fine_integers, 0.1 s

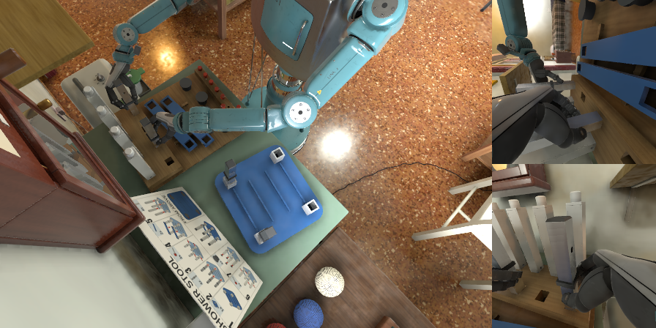R 657 -159 856, 5 70 -71, 100 -8 0, 19, tips 14 29 124, 20 62 126, 5 63 125. L 656 0 852, 70 -1 -71, 2 100 0, 19, tips 16 -29 124, 21 -63 125, 4 -63 125. Base. Camera 703 449 1732, -25 -21 -95, -78 62 7
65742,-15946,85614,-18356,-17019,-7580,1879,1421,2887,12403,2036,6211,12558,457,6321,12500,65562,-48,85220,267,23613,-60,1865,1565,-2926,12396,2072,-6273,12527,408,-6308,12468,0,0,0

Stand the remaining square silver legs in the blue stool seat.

65741,-15927,88433,-18335,-16775,-7637,416,1700,5122,11641,1987,4671,12029,482,5558,12204,65562,-38,88320,164,23614,-17,408,1712,-5065,11647,2029,-4773,11980,473,-5645,12162,2,20,1
